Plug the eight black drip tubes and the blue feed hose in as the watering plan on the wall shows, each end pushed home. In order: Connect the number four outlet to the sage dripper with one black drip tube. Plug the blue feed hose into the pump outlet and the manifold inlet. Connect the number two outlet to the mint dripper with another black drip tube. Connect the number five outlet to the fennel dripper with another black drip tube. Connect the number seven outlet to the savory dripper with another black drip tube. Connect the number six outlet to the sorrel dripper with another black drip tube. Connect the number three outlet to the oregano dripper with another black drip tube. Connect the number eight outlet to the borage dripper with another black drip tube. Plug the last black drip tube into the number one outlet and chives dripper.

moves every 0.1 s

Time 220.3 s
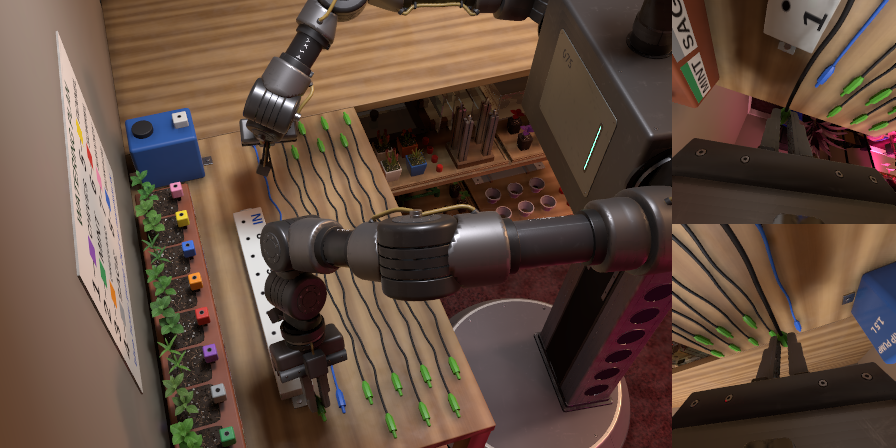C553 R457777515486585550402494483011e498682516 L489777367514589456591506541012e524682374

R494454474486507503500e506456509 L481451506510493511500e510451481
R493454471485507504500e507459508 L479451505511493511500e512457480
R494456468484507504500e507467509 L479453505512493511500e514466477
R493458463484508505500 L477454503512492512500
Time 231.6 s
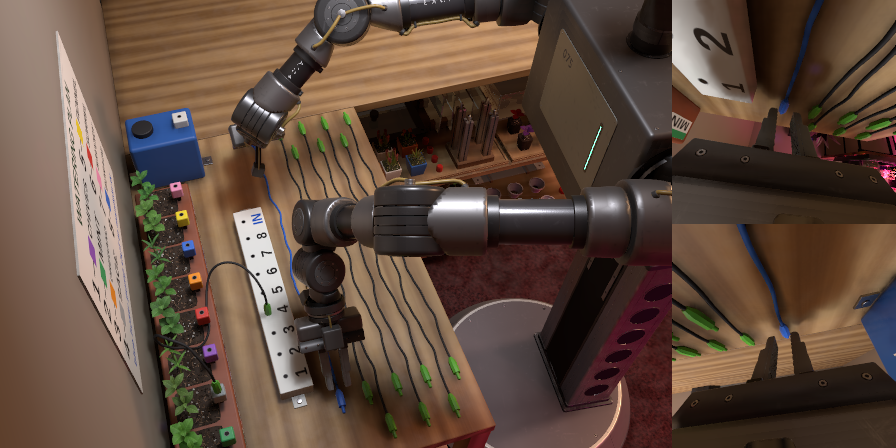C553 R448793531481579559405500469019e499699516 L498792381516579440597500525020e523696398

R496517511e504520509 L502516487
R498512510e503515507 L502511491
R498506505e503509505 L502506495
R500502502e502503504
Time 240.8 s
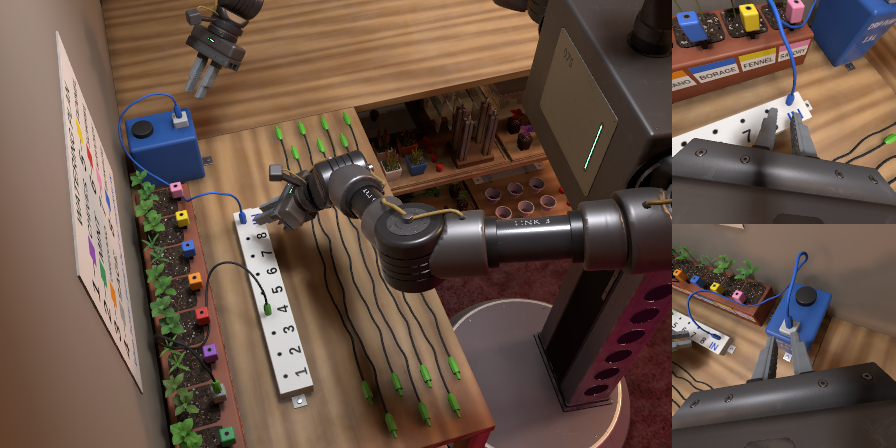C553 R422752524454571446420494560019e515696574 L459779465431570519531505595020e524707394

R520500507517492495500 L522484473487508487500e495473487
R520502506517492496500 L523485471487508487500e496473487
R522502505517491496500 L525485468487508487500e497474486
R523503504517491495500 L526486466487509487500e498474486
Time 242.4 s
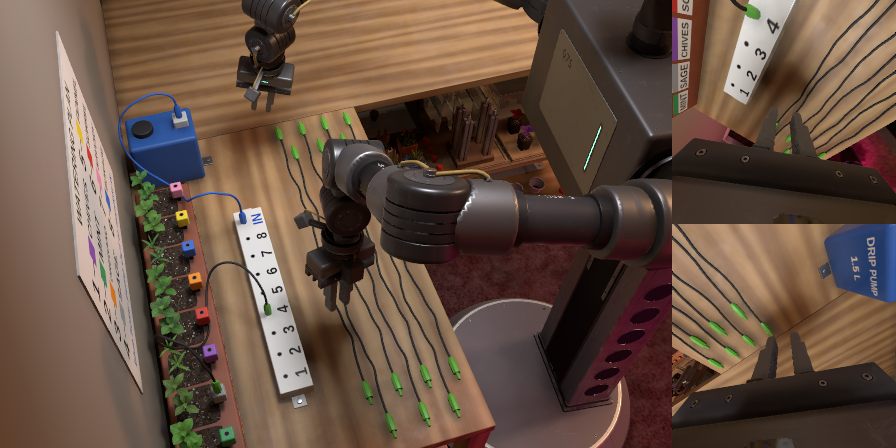C553 R455770531482597519402482501019e506680557 L498772408496597475581518556020e524671381

R514522502517492496500e487501469 L516515467487509488500
R512521503517492496500 L514517470487508488500
R511521504516492496500 L513518472487508488500
R510522504517492496500 L512519475487508487500
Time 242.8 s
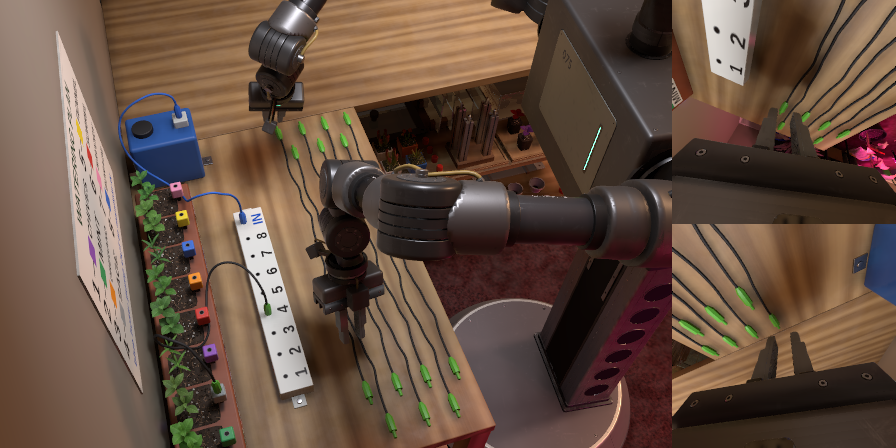C553 R460778532484591539402489485019e501682545 L504779396508591459590511543020e523677385

R508522504517492496500 L510519479488508488500
R505519502515492496500 L508518484489508489500
R503516502513493496500 L505516488490507491500
R503513501509495498500 L503513493493504494500
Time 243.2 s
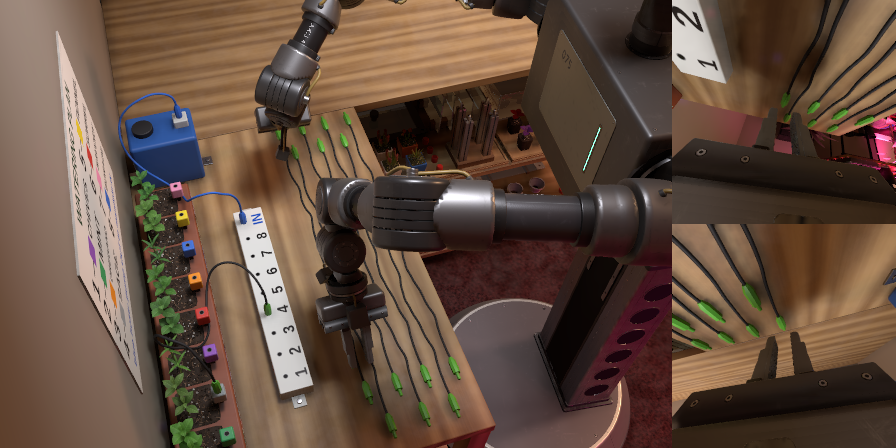C553 R462786534483582554403497474019e499691532 L508786389517582446594503533020e522687395

R502510501504498499500 L502509497496502497500
L501505499
R500502500
hold
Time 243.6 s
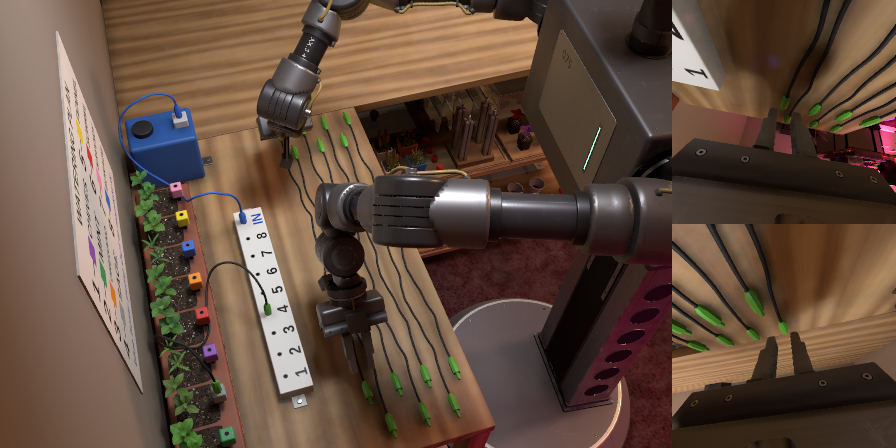C553 R463789534482579559404500471019e498693529 L508789388519578441595500530020e522690398

hold
hold
hold
R499508506 L501509494
R498516512501500500500 L502517488
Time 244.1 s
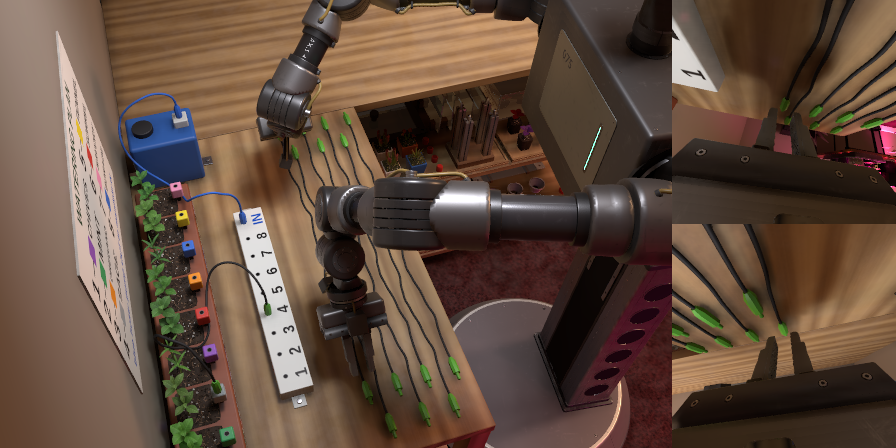C553 R463790535482579558404500471019e499694529 L508790387519579441595500530020e522691397

R497520515 L503520485
R496517513 L503517487
R498512510 L503512491
R499506505 L502506495
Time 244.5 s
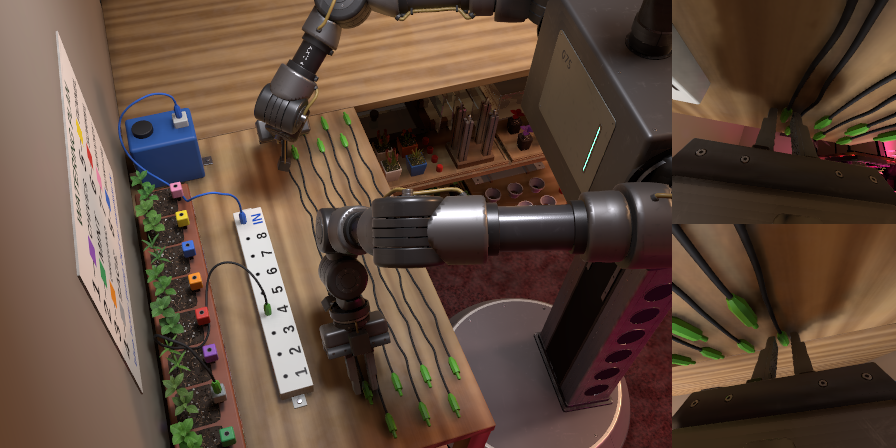C553 R461798540483579559404500471019e499699531 L510797382519579441595500530020e522696394

R500502502 L501502497
hold
R500500500
hold
hold
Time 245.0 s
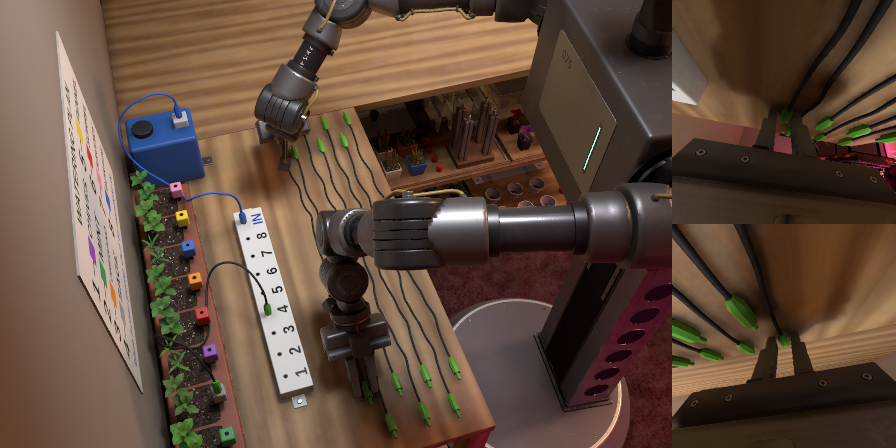C553 R461798540482579559404500471019e499700531 L510798381519579441595500530020e522697393

R500500500500500500481 L500500501500501500481
hold
L500500500
hold
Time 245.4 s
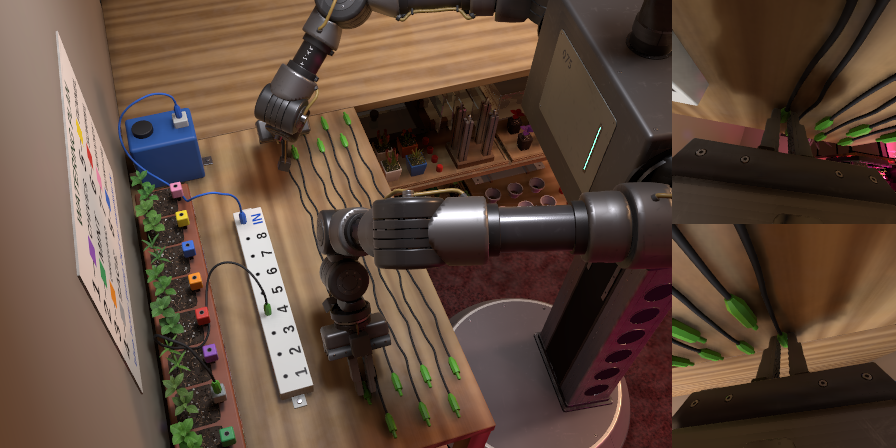C553 R461798541482579559404500471012e499700531 L510798381518579441596500529012e522697393

hold
hold
R500488496498501501500 L497490501501499501500
R498468490497502501500e499472505 L491471504502498502500e498472497
R496452483494503501500e499460507 L486456505504497504500
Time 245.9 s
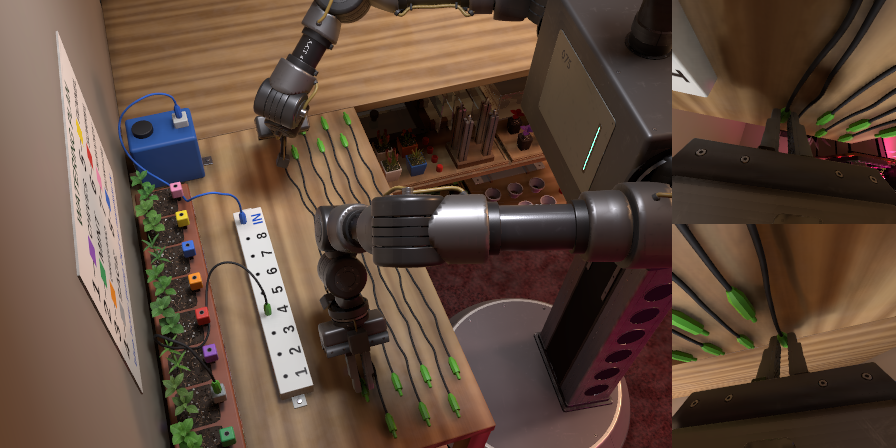C553 R460793539482580558404499472011e499695532 L508793382518580442595501530012e522692392

R496448478490505502500 L484452505507496506500
R495450475488506503500e503455508 L482453503509494508500
R494453472487507503500e505457506 L479454502509493509500
R492455468486507503500e506458501 L477455500509493509500
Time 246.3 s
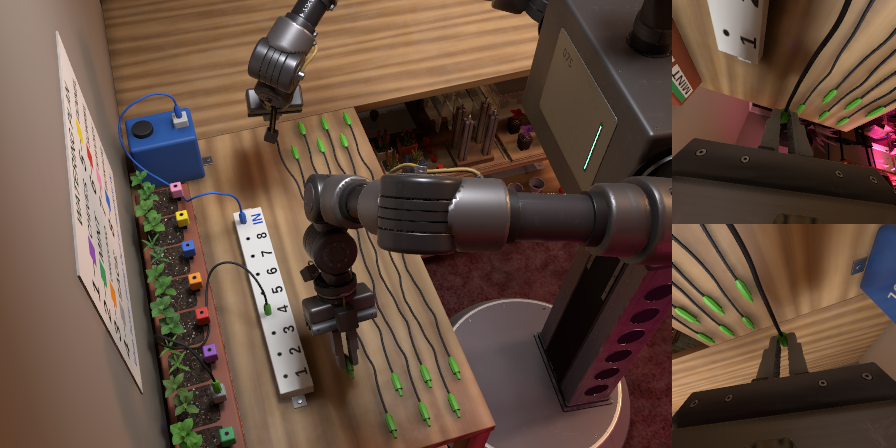C553 R459772529483587546402492481011e500677535 L500773383512587452592508538012e524673384

R492457465486507503500e507461499 L476456497510493510500
R492459461486507503500e506467495 L475456496511493510500
R493462457486507504500e506470492 L473457494511493510500
R492465453485508504500e506474491 L471459492511493511500
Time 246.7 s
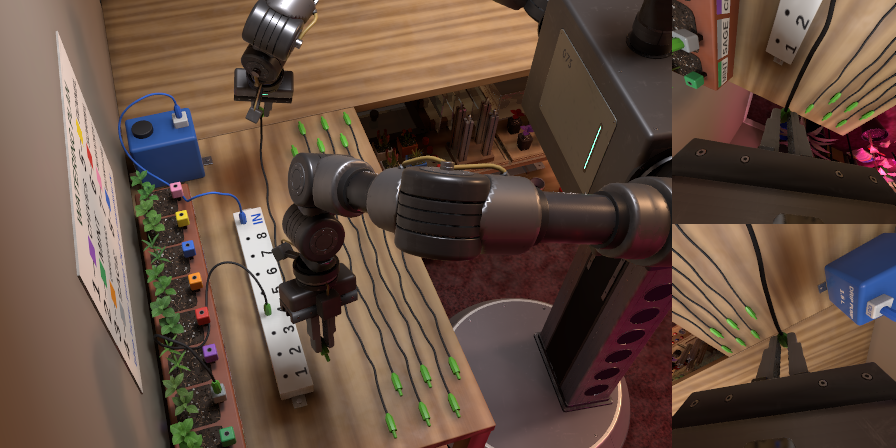C553 R456757515484594531401486491011e502663534 L492758382505593464587514547012e529659373

R493469451484508504500e504481492 L471462489511492512500
R494473449484507504500 L472466488512492512500
R495478447485507504500 L473470487512492511500
R496482444485507504500 L474474486511492511500
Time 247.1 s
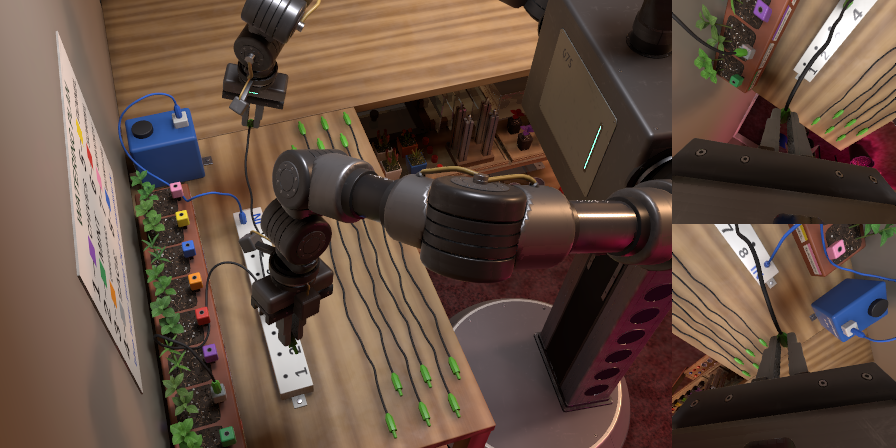C553 R454745494481597512402480506011e504657530 L480742377492597479578519559012e535652361

R497487442485507504500 L475477485511492511500
R499491441484507504500 L476480485511492512500
R501495441484508503500e497506487 L478484484511493512500
R503499441484508504500e496508485 L479488484512492512500
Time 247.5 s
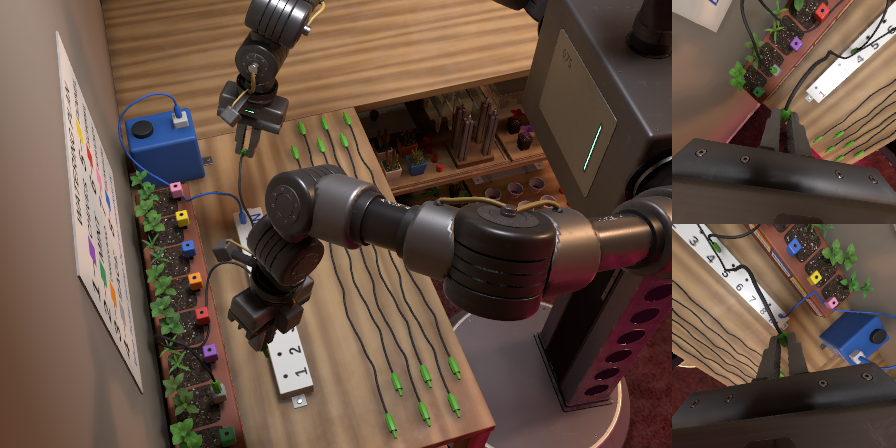C553 R454739468476597491405479523011e503659524 L469732370475597494566522572012e541651349

R504503442485507504500 L481491483512492511500
R506507442485507504500 L483495483512492511500
R506510443485507504500 L484499484511493511500
R507514444485507504500 L486503485511492512500
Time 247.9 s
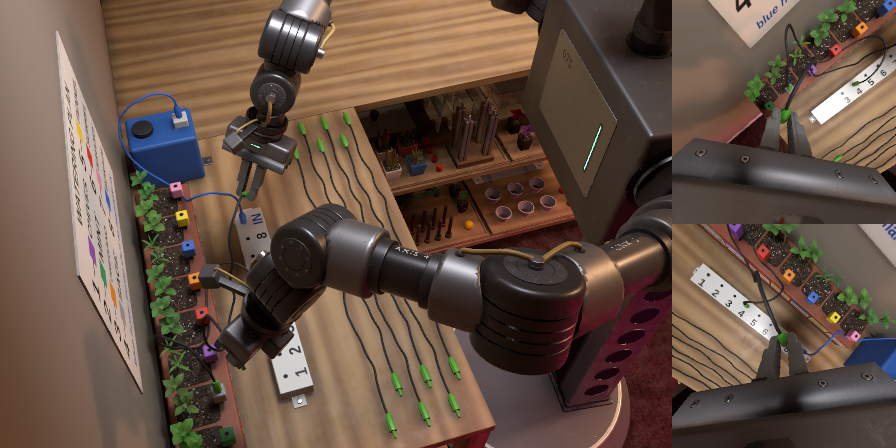C553 R457742444470592474409481537011e501665517 L462730363460592505554519582012e546656337

R509517446485507504500 L488506485511492512500
R511520447484507504500 L491510485512492512500
R511523449484507504500 L492512486512493512500e517523472
R511527451484507504500 L493515487512492512500
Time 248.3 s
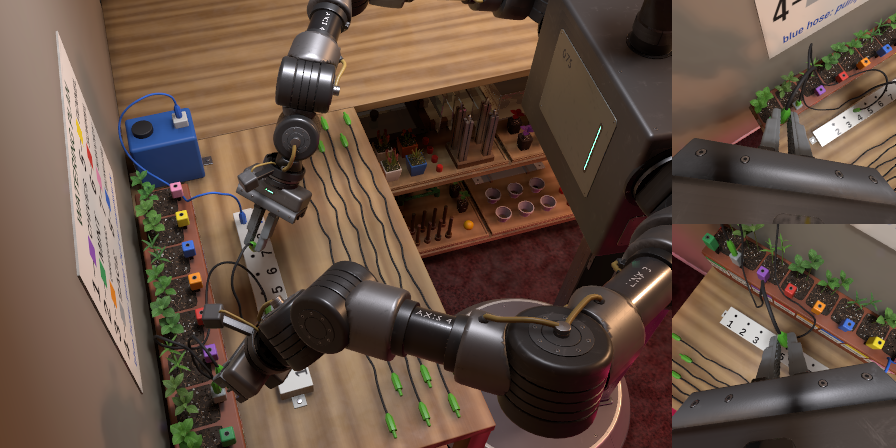C553 R462750422462583458414486550011e499678510 L457734357444582513542514590012e553665326

R511530454484508505500 L494518489512492511500
R512533458484508505500e501544484 L496521490512492511500
R512536462483508505500e504545485 L497524492511493512500
R511538469485507504500 L498528493510494510500
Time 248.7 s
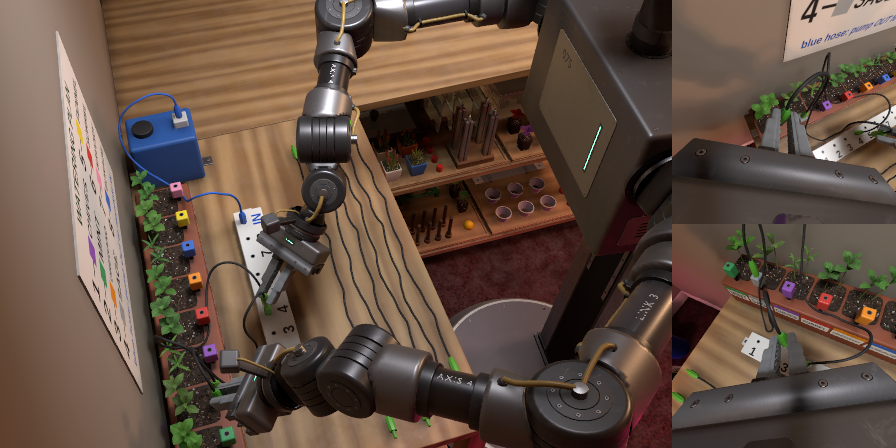C553 R466761406454571447421494560011e500695502 L456741353432571518531506595012e560677317

R510541477489505503500 L499532494507495508500
R507537486494503502500 L499531496504497505500
R505531493 L500527498
R503520498 L500517500
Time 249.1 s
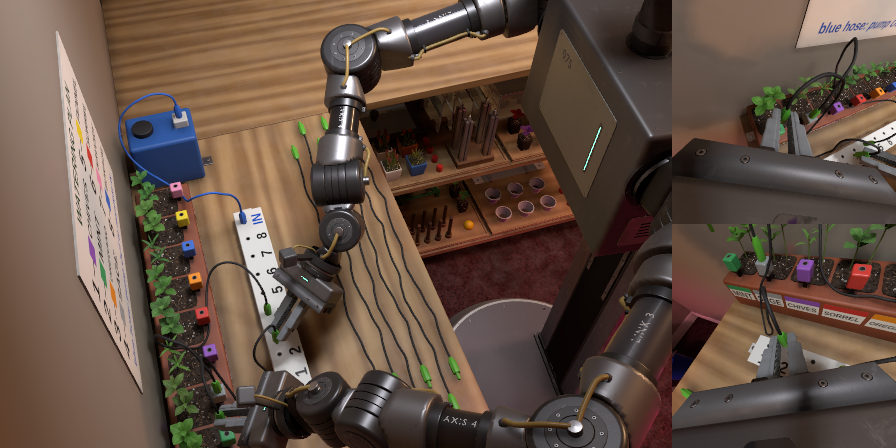C553 R470778397448562441425500566011e503711498 L455755350424562519525500597012e562689314

R502511500e502505496 L501509501
Re500499498 L501503500
hold
hold
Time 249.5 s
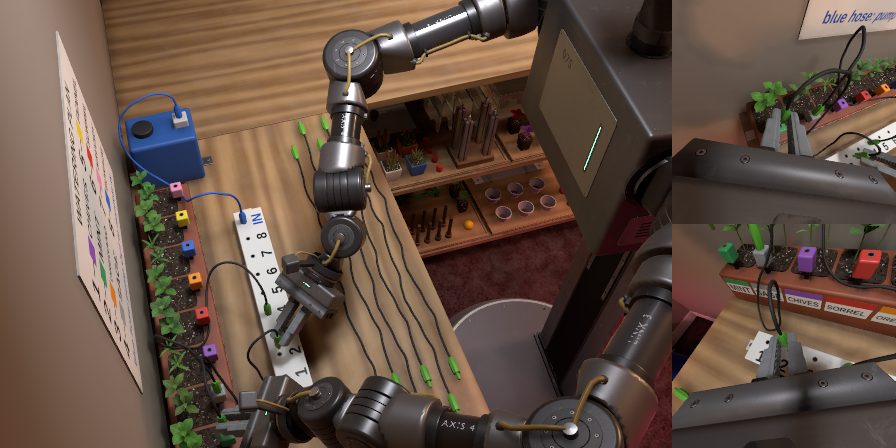C553 R471780397448562441425500566011e503712497 L455757350424562519525500597012e562690314

hold
hold
hold
R500508501 L500506502502500500500e499502501
R500515501499500501500 L500513502503500500500e498506502
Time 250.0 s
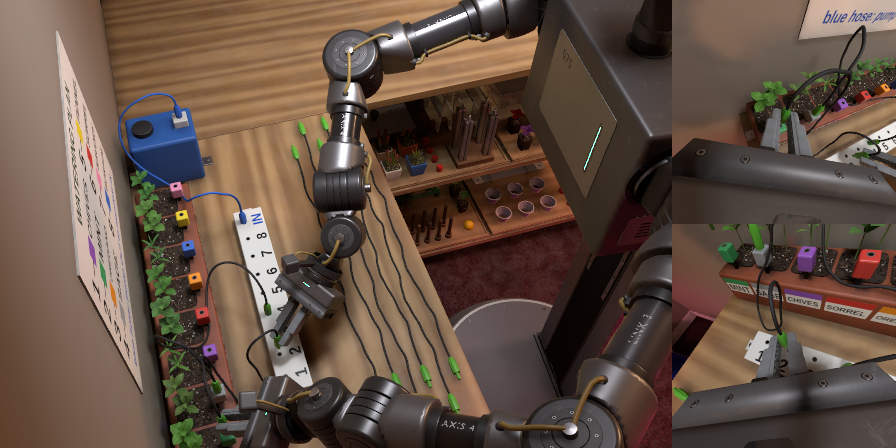C553 R471781397448562441425500566011e504712497 L455757350424562519525500597012e562691314

R500515501 L500515501
R499512501 L500512500
R500511500 L500510500
R500511500 L500511501
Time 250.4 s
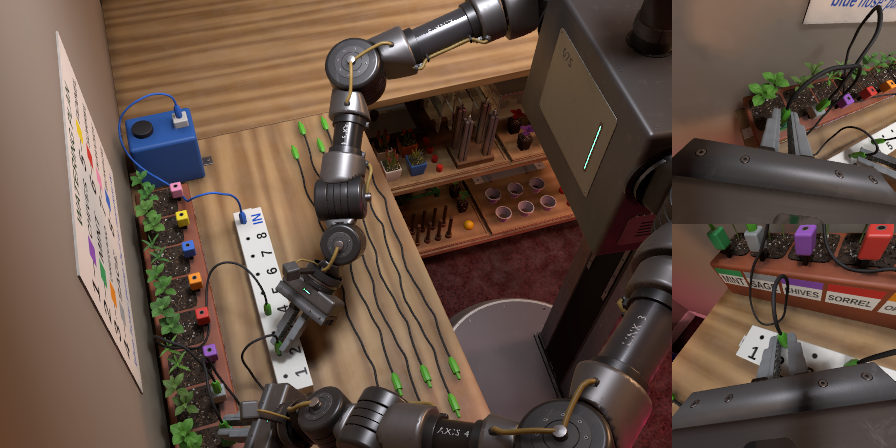C553 R471787397448561440425500566011e505716497 L455763350424561521525498597012e561694315

R500508501 L500508501
hold
hold
R500514500502499497500 L500515501500500497500
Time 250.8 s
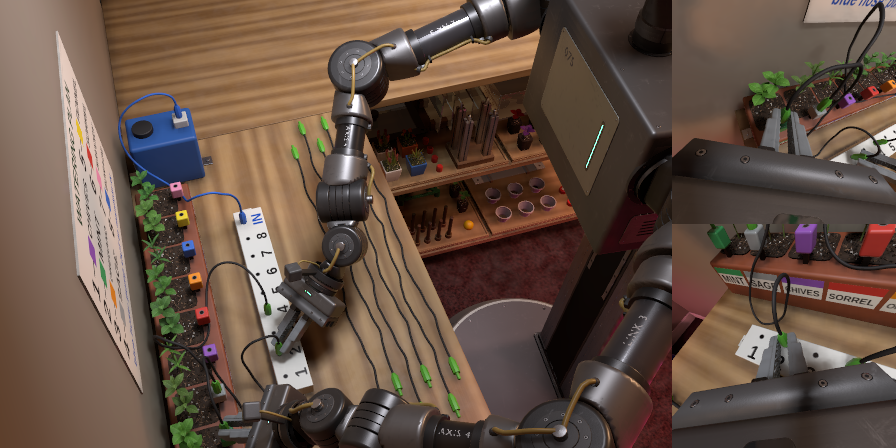C553 R471788397447560440425500566011e505717497 L455764351423560521524498597012e561695315

R500520500503499497500 L500523501499500496500
R500523500504500497500 L500526501499500495500
R500527500505500496500 L500529501499501493500
R499528500 L499531501
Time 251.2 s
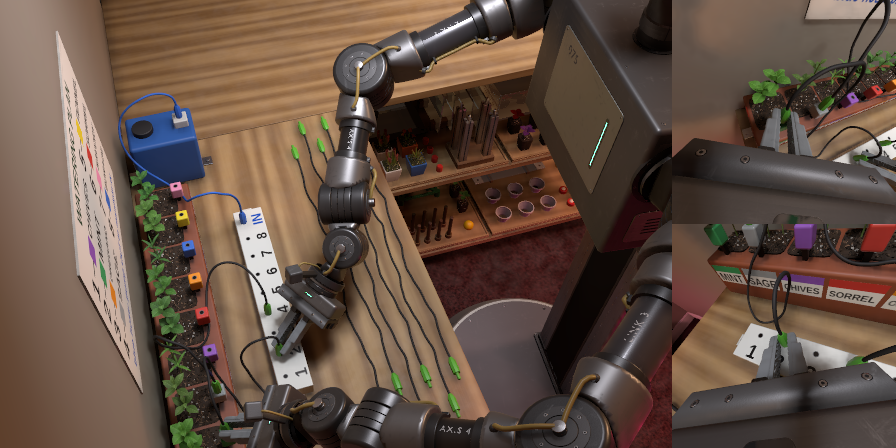C553 R471789397446560441426499567011e507719495 L455765351422560519523499597012e560697316

R499527500 L499531500
R500524500 L500528500
R500522500 L500525500
R500511500503498496500e498497499 L500513500500501495500
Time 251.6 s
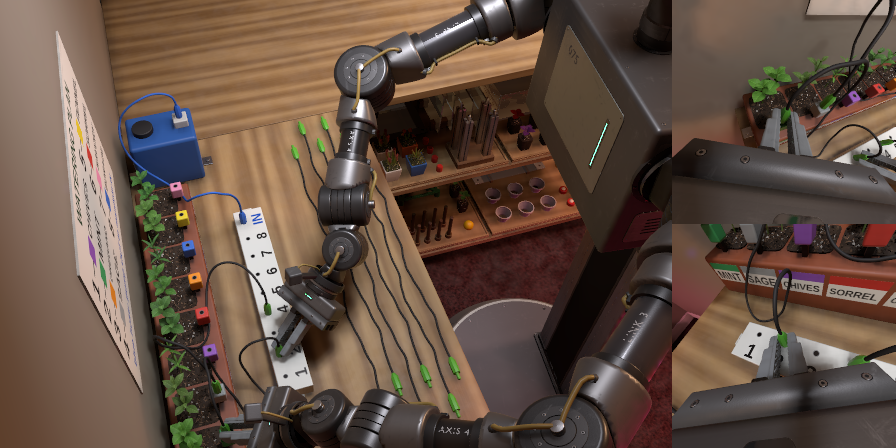C553 R471790397446560441426500567011e507720495 L455766351422560519524499597012e560697316

R500500500501498498500e495491503 L500500500501501498500e502491497
R500497501501499499500e496492503 L500497501e501491498
L500496501
hold
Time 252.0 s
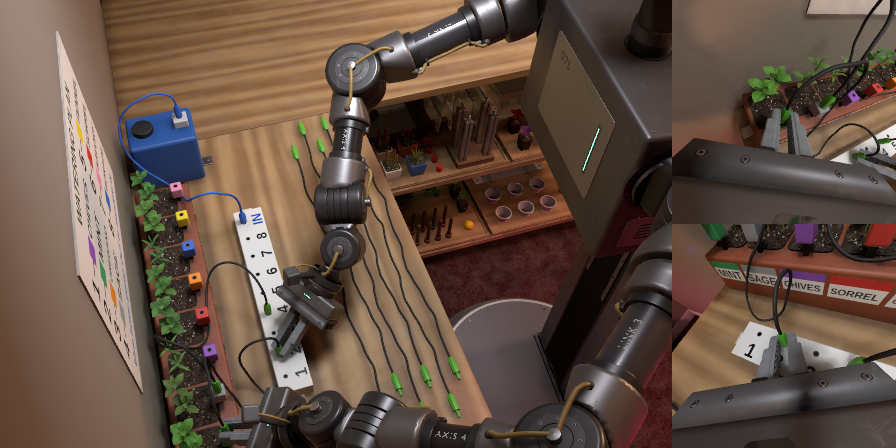C553 R471790397448561441425500566011e505718497 L455766351424561521524498597012e561695315

hold
R500497501500500500510 L500497501500500500510
R500497501500500500508 L500497501501500501508
hold
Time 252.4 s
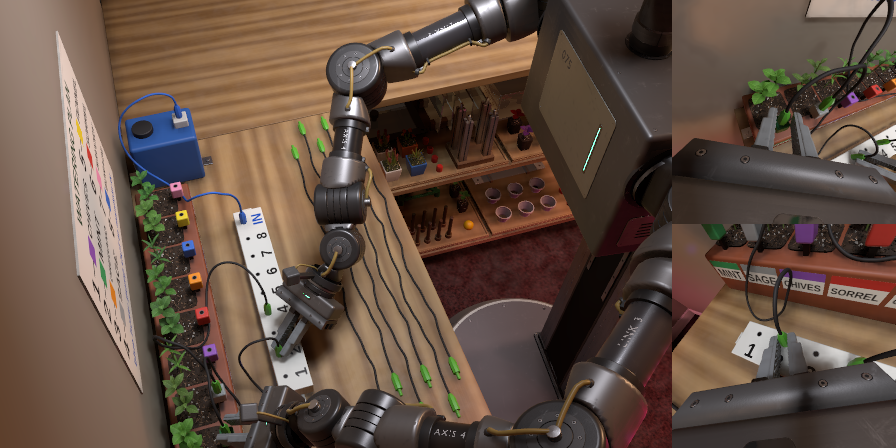C553 R471790397448562441425500566011e505717496 L455765351424561521524498597022e561695316

L502501500500500500500
hold
hold
R506494508501500500500 L508495500499501499500
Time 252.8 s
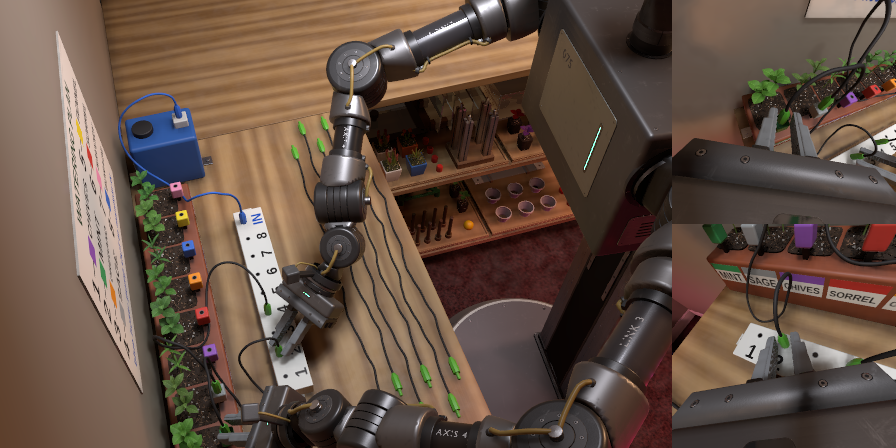C553 R471789397448561441425500566019e505717497 L455765351423561521524498597020e561695315

R513483521503499499500 L522485498497502497500
R516475532507496498500 L531480499494504494500
R515476535512493497500e489466521 L531483503490507491500
R511479537516492496500 L528489506488509488500
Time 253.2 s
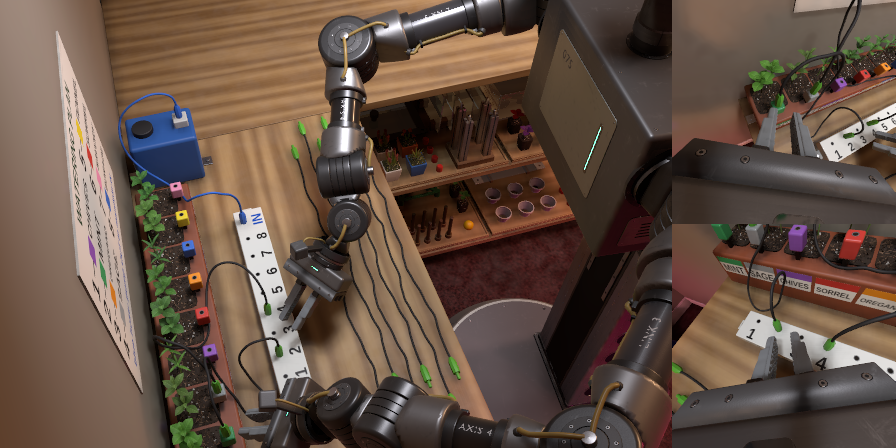C553 R476781408452568444421495562019e501708506 L465759351430568520530503595020e566687312

R508483539517492496500 L525494506488509487500e494471506
R506485542518492495500 L525497507488508487500
R506485546518492495500 L527498509487509487500
R505485548518492495500e497464514 L528499511487509488500
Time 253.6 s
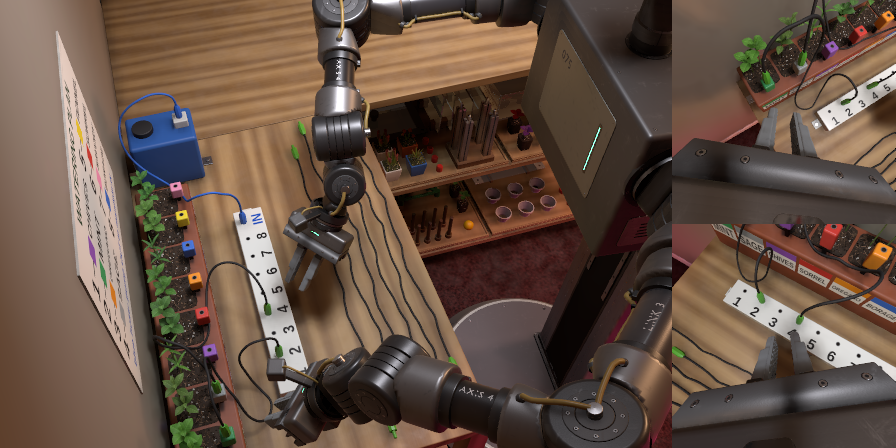C553 R478774425462582457415486550019e498693512 L476757354445582515543512590020e564677314

R505487550517492495500e499466515 L527500511487508488500
R503490552518492495500e501468516 L526503512487508487500
R502493555518491495500 L526506512487509487500
R500494555518491495500 L526507513487509488500
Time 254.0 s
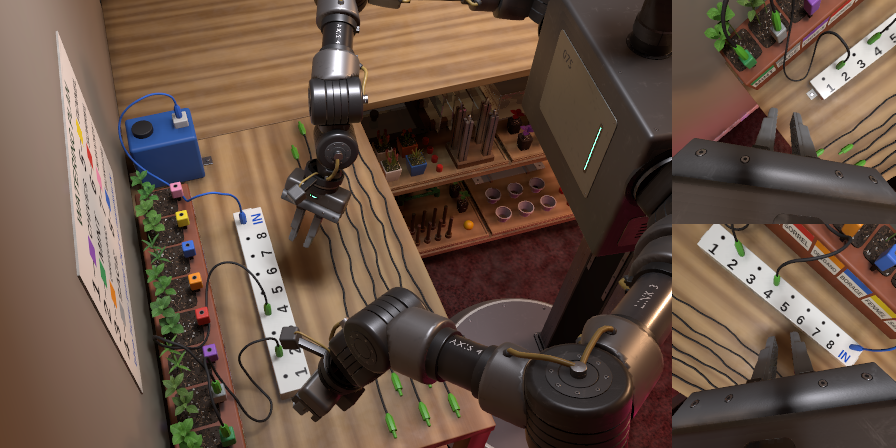C553 R479769445470592474409480535019e498681520 L486758359462592505556518581020e557670320

R500497556518492495500 L526510513487508488500
R500499556518492496500 L526511512487508487500
R499502555517492496500e503486512 L525512512488509487500
R498505555517492495500e503487510 L524514511488509488500
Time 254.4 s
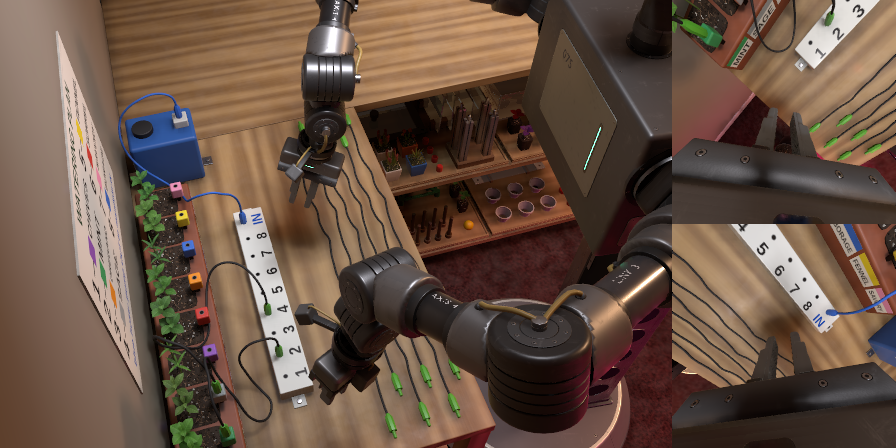C553 R478769468477597494404478519019e499675526 L497762365479597493569520570020e548666330

R497506554518492495500 L524516511487508488500
R498508553518492495500 L523517510487508488500e475501536
R498510550517492496500 L521517510488508488500e476503538
R497513548517492496500 L520518509488508488500
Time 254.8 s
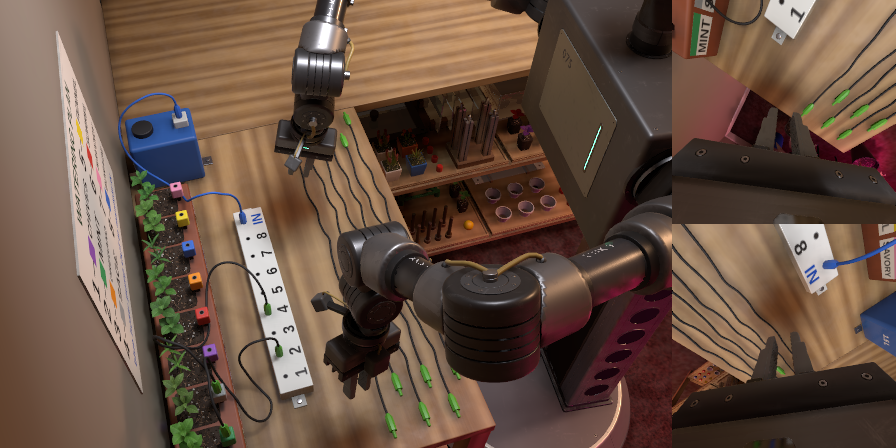C553 R476772489482597515402481503019e500673529 L506769369494597477580519557020e538667344

R497515546517492496500 L520520508487509488500
R497516542517492496500 L517520507488509488500
R497517538517491496500 L516521505488508488500
R498518534517491496500 L514521504487508488500e483520543
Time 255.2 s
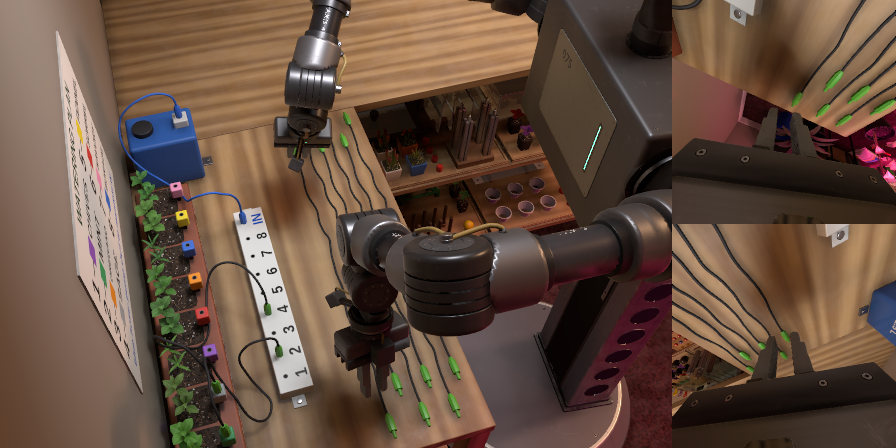C553 R474778507484592536402488487019e499677526 L513777372507592461589512544020e529673359

R498518530517492496500 L513521503487508488500e485517548
R498518523516493496500 L509519503488508488500e488517548
R498517518515493497500 L507518501489508489500e491520542
R499515511512494498500 L504515500492506492500
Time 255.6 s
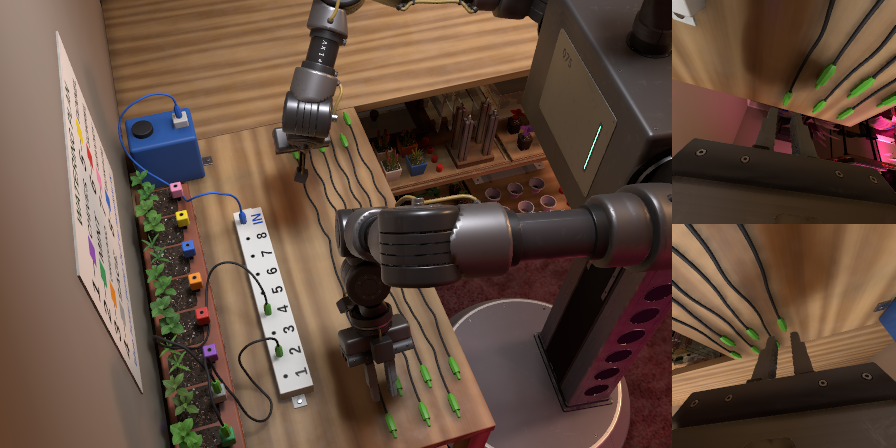C553 R473786518483582554403497474019e498685518 L517785373517582445595502532020e523681378

R500512506507497499500 L503512500496503496500
R501508502 L502508500498501499500
L501503500
R500501500500499500500
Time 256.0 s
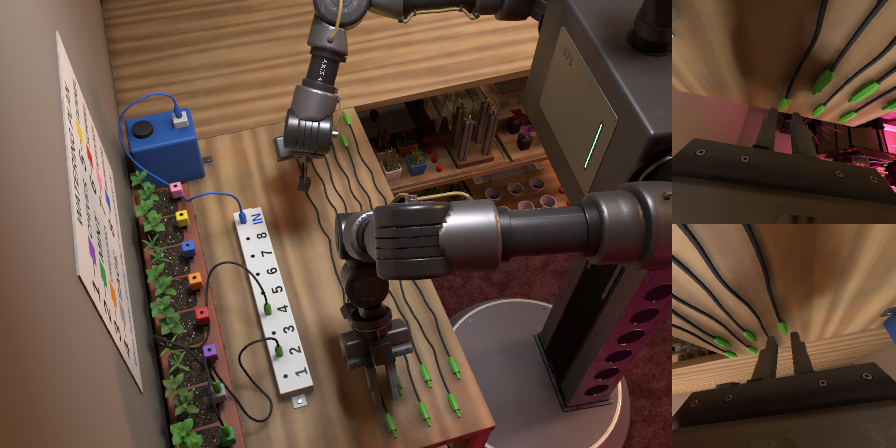C553 R473789519482579559404500472019e498689514 L518789373518579441596500530020e523686383

L500500500
hold
hold
hold
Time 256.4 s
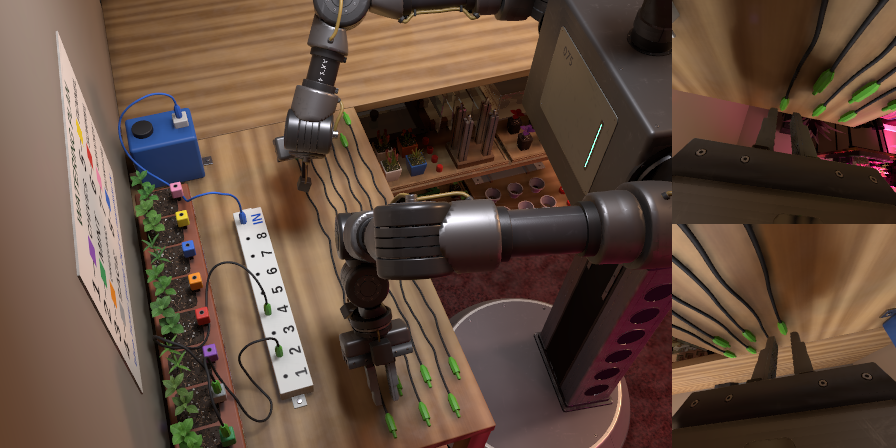C553 R473790519482579559404500471019e498689514 L518789373518579441596500530020e523686383

R500508506 L502508493
R499516512 L504516486
R498519515 L504520484
R496516512 L503517487
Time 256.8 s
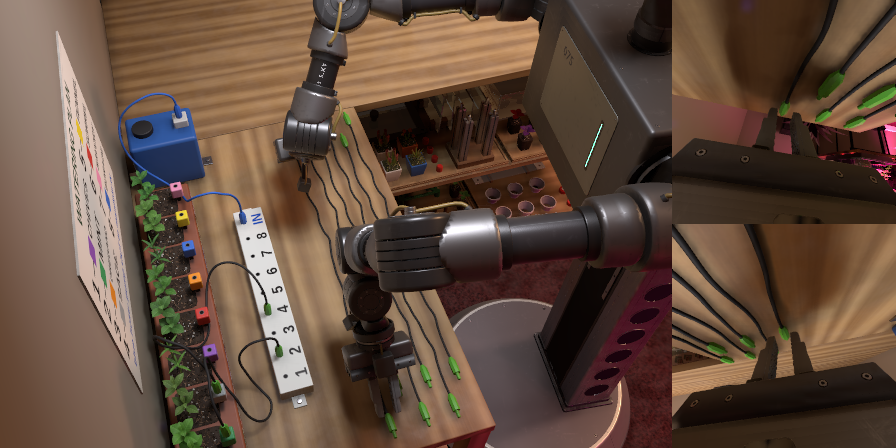C553 R472795523482579559404500471019e498693516 L519794369518579441595500530020e523690380

R498511509 L503512490
R499506506 L502507494
R500502502
hold
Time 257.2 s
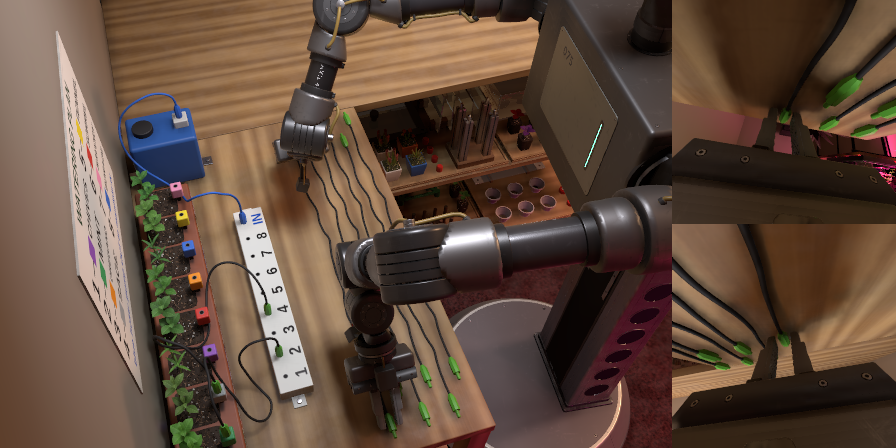C553 R471798526482579559404500471019e498695518 L520798366518579441595500530020e523693378

hold
hold
R500500500
hold
R500501500
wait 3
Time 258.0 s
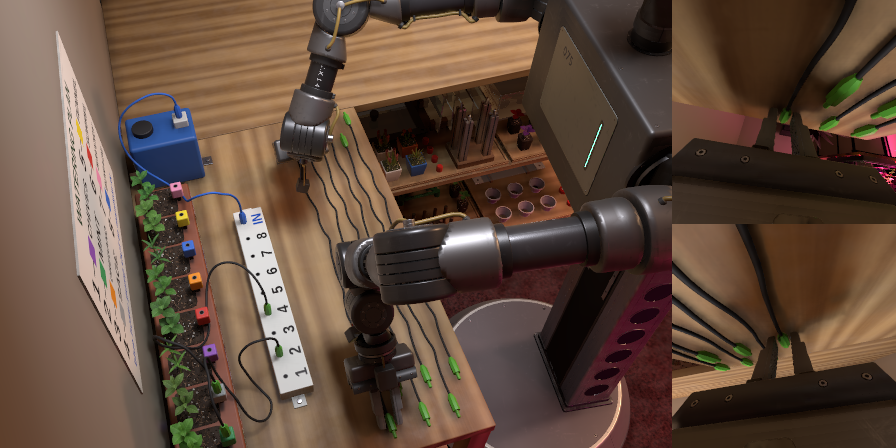C553 R471798525482579559404500471019e498696517 L520798366518579441596500530020e523693378

R500499500500501500481 L500500500500500500481
hold
R500500500500500500500
hold
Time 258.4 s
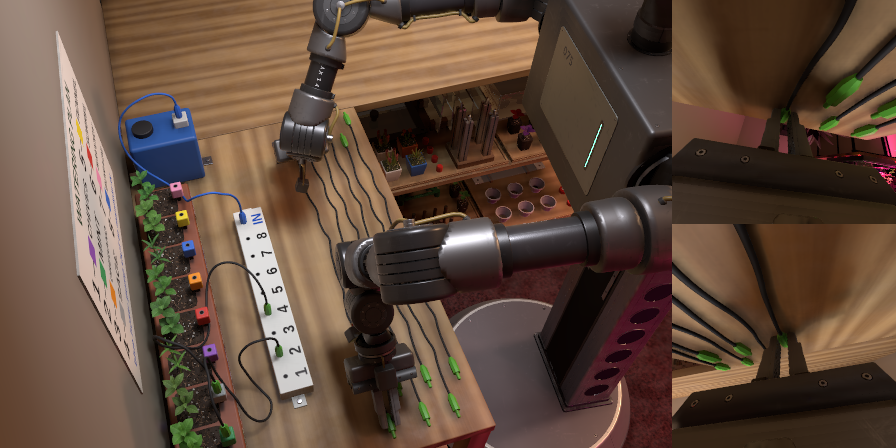C553 R471798525482579559404500471011e498696517 L520798366518579441595500530012e523693378

hold
hold
R498489496499501500500 L498489502501500501500
R493469490497501500500 L493469506502499502500
R489454485494503501500 L488453509505497504500
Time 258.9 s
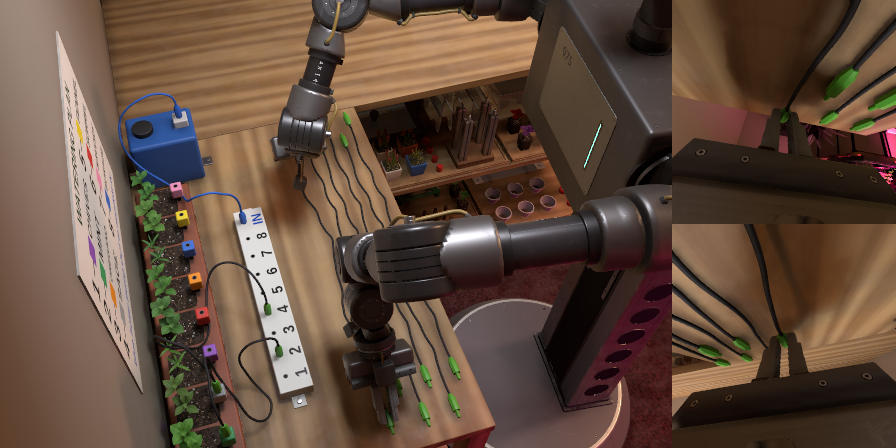C553 R470793524482580558404499472011e498691518 L519792367517580442595501530012e523688377

R487450482491505503500e501456512 L485449511508494507500e506449483
R484450481488506503500e503457513 L483449513509493509500
R481451480487507503500 L480451514510493509500
R479453479486507503500 L476452515511493510500
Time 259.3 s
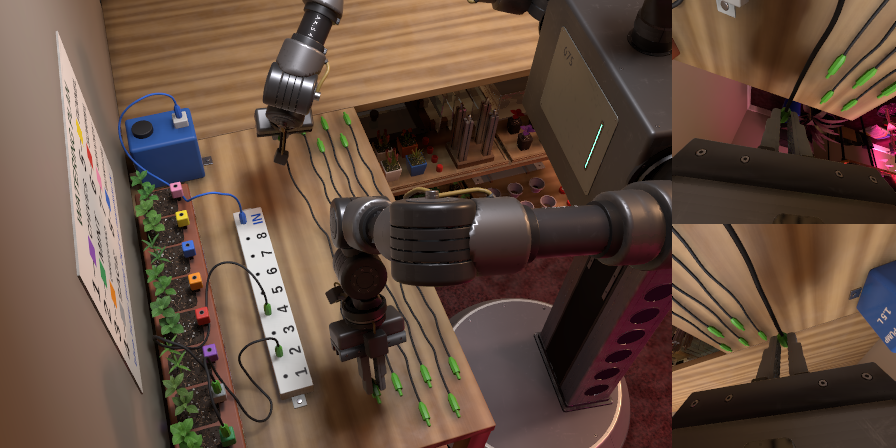C553 R464772516484587546402492481011e499674523 L511771372511588453592508538012e527667370

R478455478486507504500 L474454515511492511500
R475455476485507504500 L472456517511492511500
R474457475485508504500 L471460519512492511500
R472459474484508504500 L469464520513492512500
